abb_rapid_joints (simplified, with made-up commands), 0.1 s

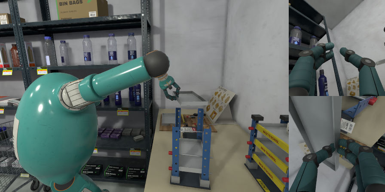R joints 108 78 -87 111 75 -70 -88, 559 -269 327, 59 -8 -80, -68 48 -55, 0, tips 0 -8 146, 12 10 146, -12 7 146. L joints -18 33 -11 127 21 55 68, 289 249 320, 50 -26 83, -5 -96 -27, 12, tips 0 15 145, 12 -14 147, -12 -14 146. Torso joints 480. Base. Camera -165 -903 539, 60 77 -21, 79 -61 -3
T_ROB_R: MoveAbsJ [108.3,78.2,-86.9,110.9,75.0,-69.7,-88.2], v10, fine, tool0;
T_ROB_R: g_MoveTo 0.0;
T_ROB_R: Set_thumb [0.0,-8.3,145.5];
T_ROB_R: Set_index [11.5,10.1,145.6];
T_ROB_R: Set_middle [-11.5,7.2,146.3];
T_ROB_L: MoveAbsJ [-18.2,32.5,-11.0,126.9,20.5,55.0,68.2], v10, fine, tool0;
T_ROB_L: g_MoveTo 12.4;
T_ROB_L: Set_thumb [0.0,15.3,145.2];
T_ROB_L: Set_index [11.5,-14.2,146.5];
T_ROB_L: Set_middle [-11.5,-14.1,146.3];
Set_torso [479.9];
Set_base [0.0,0.0,0.0];

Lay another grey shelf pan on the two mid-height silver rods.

T_ROB_R: MoveAbsJ [108.5,78.1,-86.9,111.5,74.0,-70.1,-87.5], v400, fine, tool0;
T_ROB_R: Set_thumb [0.0,18.1,128.1];
T_ROB_R: Set_index [11.5,-5.9,138.8];
T_ROB_R: Set_middle [-11.5,-13.2,135.8];
T_ROB_L: MoveAbsJ [-18.5,32.7,-10.9,126.9,20.6,55.1,68.3], v150, fine, tool0;
T_ROB_L: g_MoveTo 12.5;
T_ROB_L: Set_thumb [0.0,15.4,145.2];
T_ROB_L: Set_index [11.5,-14.0,146.5];
T_ROB_L: Set_middle [-11.5,-14.3,146.4];
Set_base [-22.7,2.3,-6.0];
